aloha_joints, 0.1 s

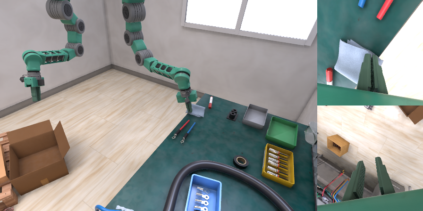R joints 13 -44 52 96 157 97 45, 417 -300 834, 42 2 -91, -91 -5 -42, 24. L joints 38 -7 44 60 139 99 -86, 406 607 778, 9 30 -95, -28 -91 -31, 2. Torso joints 282. Base. Camera 1291 404 1439, -82 1 -57, -1 100 3
[0.663, -0.116, 0.761, 1.053, 2.430, 1.732, -1.497, 0.02, 0.219, -0.764, 0.910, 1.683, 2.744, 1.691, 0.785, 0.23, 0.282, 0.000, 0.000, 0.000]

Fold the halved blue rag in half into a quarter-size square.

[0.648, -0.224, 0.779, 1.171, 2.457, 1.605, -1.542, 0.00, 0.219, -0.764, 0.910, 1.683, 2.744, 1.691, 0.785, 0.23, 0.282, 0.000, 0.000, 0.000]
